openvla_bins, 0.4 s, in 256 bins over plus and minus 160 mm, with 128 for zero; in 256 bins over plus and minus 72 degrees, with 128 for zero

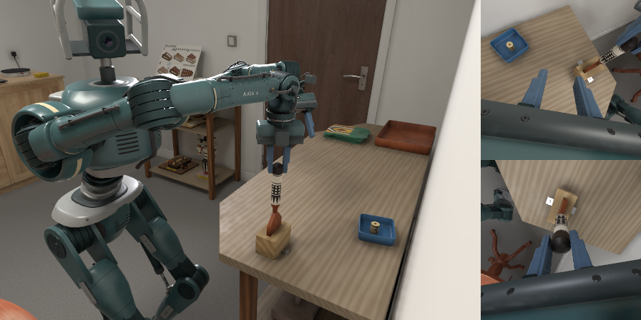R 95 19 844, -1 91 41, 100 -1 4, 26. L 185 -76 966, 19 95 -25, -95 12 -28, 40. Base. Camera 608, 1 -91 -40

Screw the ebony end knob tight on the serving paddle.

128 128 128 128 128 128 103 128 128 128 128 128 128 92 128 128 128
